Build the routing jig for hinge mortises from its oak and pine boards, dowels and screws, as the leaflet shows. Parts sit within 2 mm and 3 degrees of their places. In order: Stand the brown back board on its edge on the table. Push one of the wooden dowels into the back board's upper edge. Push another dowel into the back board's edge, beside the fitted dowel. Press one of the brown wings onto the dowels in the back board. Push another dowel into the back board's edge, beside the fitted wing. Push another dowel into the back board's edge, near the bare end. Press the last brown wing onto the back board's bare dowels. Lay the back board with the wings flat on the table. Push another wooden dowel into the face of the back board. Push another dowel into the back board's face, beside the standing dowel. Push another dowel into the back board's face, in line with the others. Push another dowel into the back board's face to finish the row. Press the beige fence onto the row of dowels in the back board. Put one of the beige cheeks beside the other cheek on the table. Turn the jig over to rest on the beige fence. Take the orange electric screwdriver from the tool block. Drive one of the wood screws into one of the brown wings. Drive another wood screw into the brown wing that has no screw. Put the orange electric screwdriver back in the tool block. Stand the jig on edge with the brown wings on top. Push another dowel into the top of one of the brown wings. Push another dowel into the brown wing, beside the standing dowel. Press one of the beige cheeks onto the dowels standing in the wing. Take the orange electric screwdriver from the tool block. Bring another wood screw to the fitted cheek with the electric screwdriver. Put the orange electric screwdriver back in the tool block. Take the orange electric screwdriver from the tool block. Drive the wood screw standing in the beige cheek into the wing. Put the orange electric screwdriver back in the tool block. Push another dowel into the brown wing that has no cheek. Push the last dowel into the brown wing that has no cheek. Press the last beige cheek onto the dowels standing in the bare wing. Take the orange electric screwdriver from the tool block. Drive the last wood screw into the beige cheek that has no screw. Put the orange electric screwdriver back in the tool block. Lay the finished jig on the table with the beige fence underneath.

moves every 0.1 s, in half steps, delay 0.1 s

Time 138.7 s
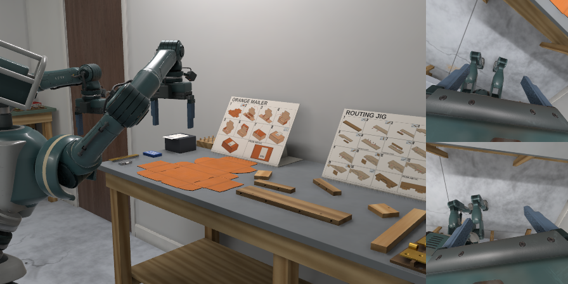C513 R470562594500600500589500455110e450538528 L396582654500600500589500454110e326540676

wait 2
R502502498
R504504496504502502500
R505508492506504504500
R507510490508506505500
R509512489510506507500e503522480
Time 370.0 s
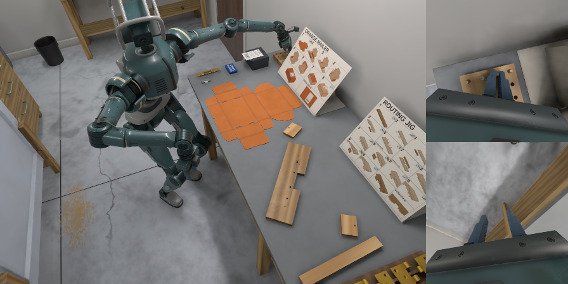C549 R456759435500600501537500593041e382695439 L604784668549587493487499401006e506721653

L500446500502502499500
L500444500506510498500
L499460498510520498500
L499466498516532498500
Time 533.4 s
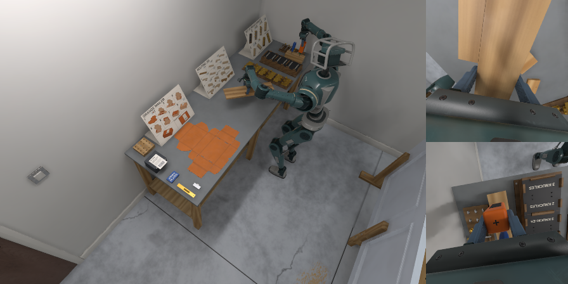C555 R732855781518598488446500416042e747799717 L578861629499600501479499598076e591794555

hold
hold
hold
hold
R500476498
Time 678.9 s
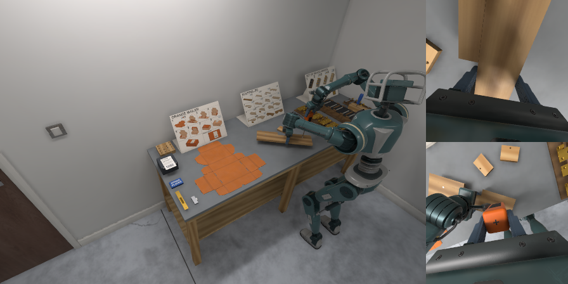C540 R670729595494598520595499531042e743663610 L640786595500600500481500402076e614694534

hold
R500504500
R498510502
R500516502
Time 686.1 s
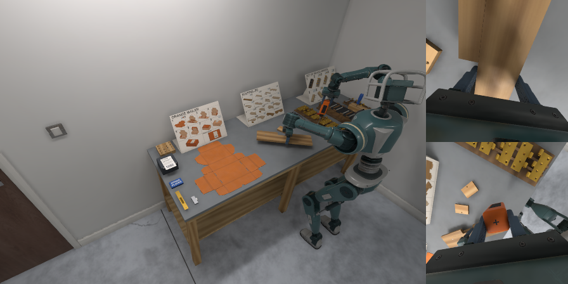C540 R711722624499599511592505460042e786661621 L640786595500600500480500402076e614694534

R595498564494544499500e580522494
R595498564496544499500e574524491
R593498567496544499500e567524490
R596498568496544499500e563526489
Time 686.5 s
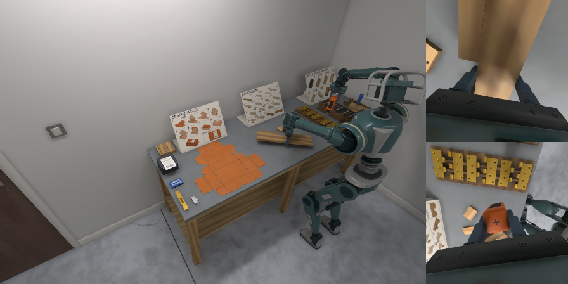C540 R729722636501600507577503437042e804665620 L640786595500600500480500402076e614694534

R595498566496544499500e556524486
R595498564496544499500e547522488
R595496566497544496500e539520489
R595496566497542496500e531518490
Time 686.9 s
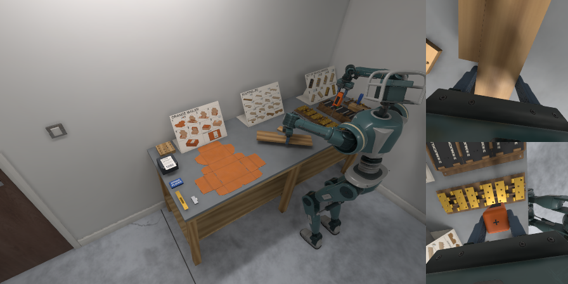C540 R751722652504600502549500413042e816671617 L640786595500600500480500402076e614694534

R593498565497542496500e523516492
R593496565497544494500e515514495
R593496565499544494500e508510501
R595498566499544494500e501506504
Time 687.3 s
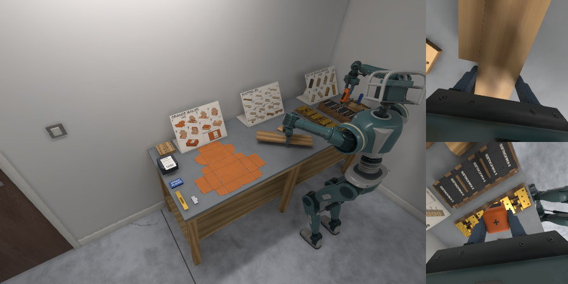C540 R769722664506600498524497403042e821675616 L640786595500600500480500402076e614695534

R597496566499542494500
R596496562499542494500
R599494553499542492500e486514513
R605492540499544492500e488512512
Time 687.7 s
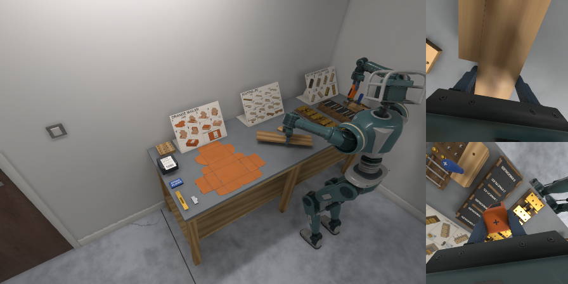C540 R789721678508599494492495400042e821676617 L640786595500600500480500402076e614694534

R610488525501544492500
R612484510501542492500
R614482500500542490500
R611484494500542490500
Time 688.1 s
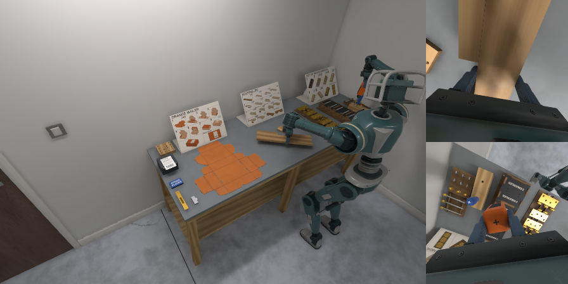C540 R815720686511599489457495410042e820678618 L640786595500600500480500402076e614694534

R598502493500540490500
R580524494501536492500
R546542498501526492500
R518544501499516494500
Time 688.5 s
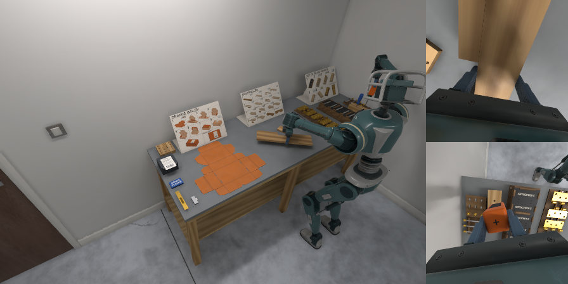C540 R836721684513598486432498426042e820681619 L640786595500600500480500402076e614694534

R500528502
hold
hold
hold
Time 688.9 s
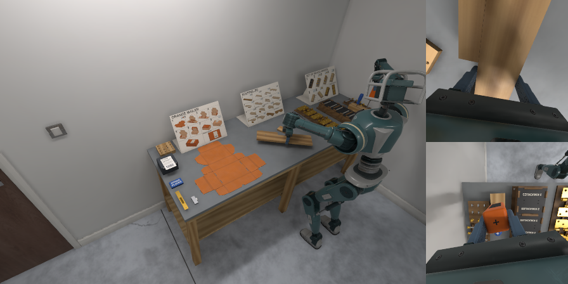C540 R838727684515598484427500431042e821683619 L640786595500600500480500402076e614694534

hold
hold
R503506506
R506516511
R505518507
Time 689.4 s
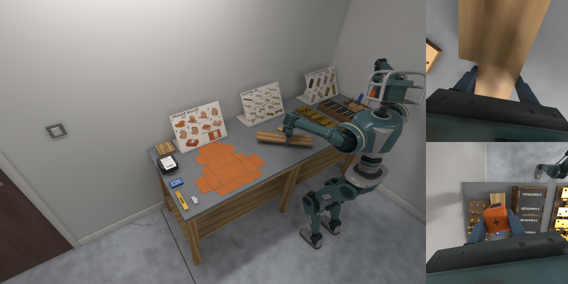C540 R838728685515598484427500431042e821684620 L640786595500600500480500402076e614694534

R500512502
R502508498e509512496
R500508498
R500512498
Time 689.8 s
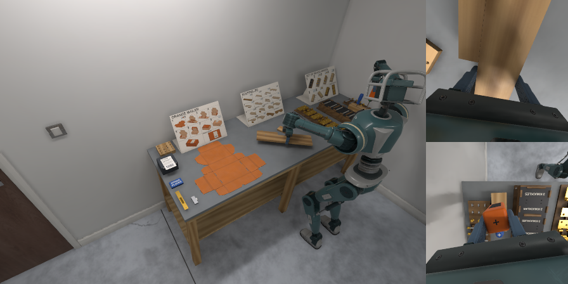C540 R839731686515598484427500431042e820686620 L640786595500600500480500402076e614694534

R500514500
R500508500
hold
hold
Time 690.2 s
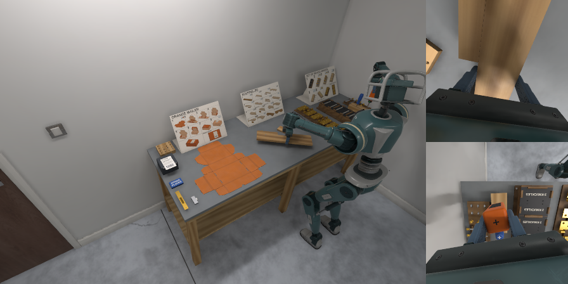C540 R840734685515598484427500431042e822687620 L640786595500600500480500402076e614694534

hold
hold
R498498498
hold
hold
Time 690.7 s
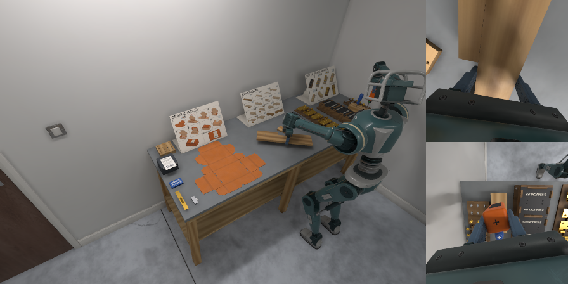C540 R839734685515598484427500431042e822687620 L640786595500600500480500402076e614694534

hold
R500516500
R500534500
R502554500
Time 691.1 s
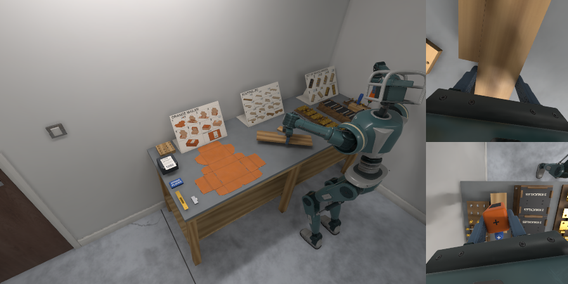C540 R839734685515598485427501431042e822687620 L640786595500600501480501402076e614694534

R505576503
R507572503
R498534498500500500524
R498512498
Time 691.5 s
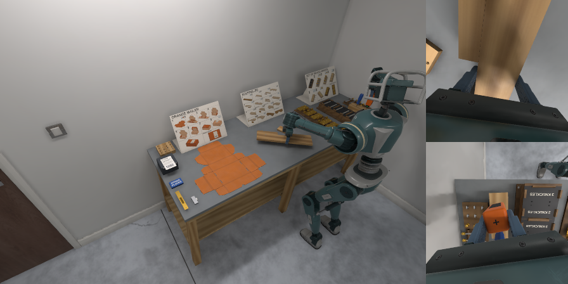C540 R840746685514598484427499431042e824692619 L640786595500600500480500402076e614695534

R500508502 L500504498
R500504502
hold
hold
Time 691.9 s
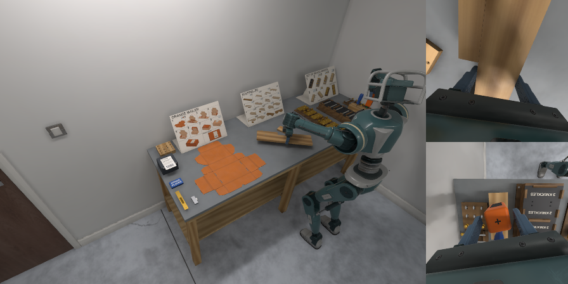C540 R839747685515598484427500431066e825693619 L640786595500600501480501402076e614694534

hold
hold
R500472500 L500484498502502500500
R498444500500502500500 L500460502506504499500
R496426499500506502500 L508436513518508499500
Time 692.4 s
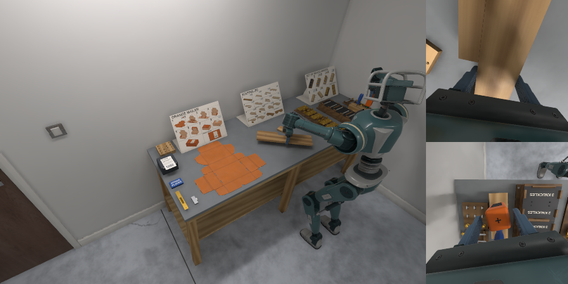C540 R839744685515598484427500431066e825692619 L640785595501600501479501402076e614694534

R491430496500514502514 L520426523529514501500
R466440492498528502500 L542426543539518501500
R434452485499540504500 L560430560545522502500
R409474480497546505500 L571436569545522504500e510478512
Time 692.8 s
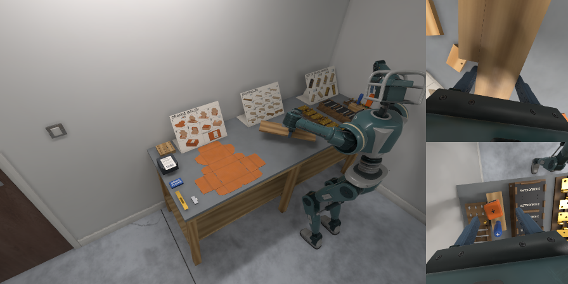C540 R834730684510598482418498443080e821687620 L646771602502597523469522407076e612689528

R394492476495550505500 L576438572548522506500e514480520
R388504473492550503500 L578440571548522508500e517488527
R386504474491550504500 L575440570548522508500e518498531
R384502474491552504500 L571440567546520508500e518504533
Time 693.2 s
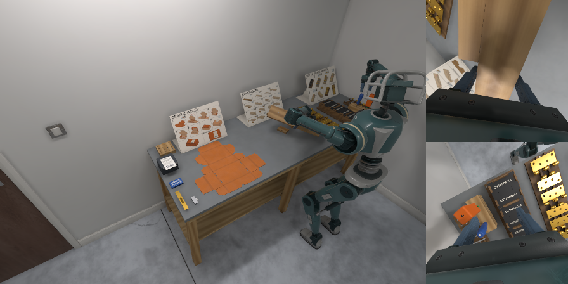C540 R815728680502597477405495471080e823685619 L659760615502587550456546423076e615685532

R386502476489552504500 L561448556540516509500e518510533
R384504474488552502500 L551458546534512508500e518514531
R382502474486550502500 L539466536525508506500
R384502474486550500500 L520480519515504503500
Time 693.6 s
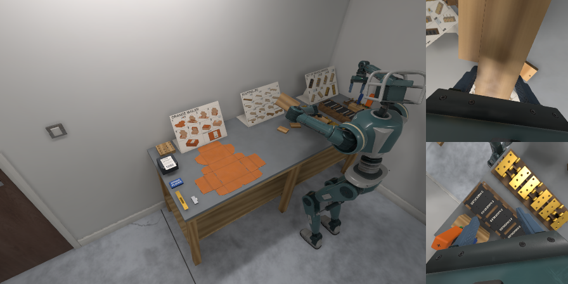C540 R788728674489595470401493512080e821685620 L674749629505567574443563447076e619686539

R384502474484550501500e472492513
R384502474482550501500e468488514
R384500474482548499500
R386502476479548498500
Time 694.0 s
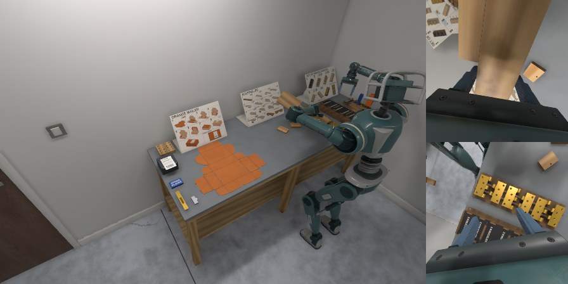C540 R764728668478591464412497547080e815683623 L675748630505564576442564450076e620688541

R384502476479548498500 L500496500
R384500476477546498500
R384498474477546498500
R386500476475546496500
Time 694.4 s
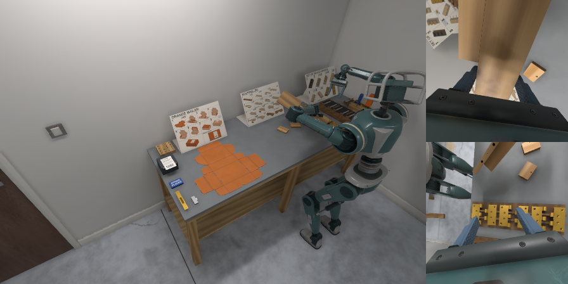C540 R739728663468585459433509573080e806683626 L675748630505565576442564450076e620688541

R388500475475544496500
R386500476473544495500e439496513
R386498476471542495500e437496509
R386500476470542493500
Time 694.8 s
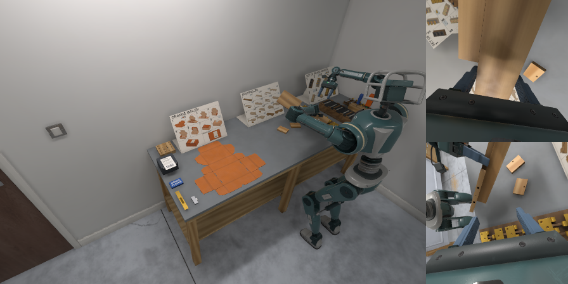C540 R715728657458579455460528587080e794682629 L675748630505565576442564450076e620688541

R388500475470540493500
R388500473468540493500
R391506473468538493500
R405516470470534493500
